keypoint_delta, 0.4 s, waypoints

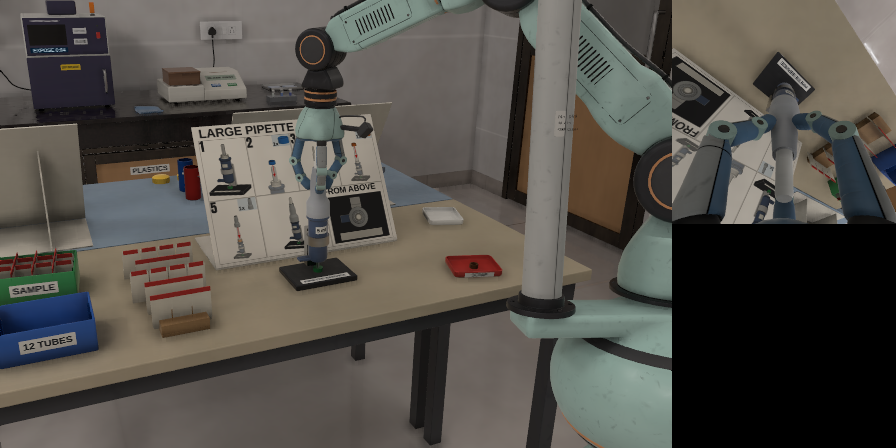R -29 362 1202, -2 100 1, -80 -1 -60, 22, tips 0 -19 145, 17 9 145, -16 10 145. Base. Camera 555, 0 35 94, 100 -1 0

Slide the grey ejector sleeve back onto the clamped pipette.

R500496501489499491513499508t500522488i471484480m528482480 B500500500
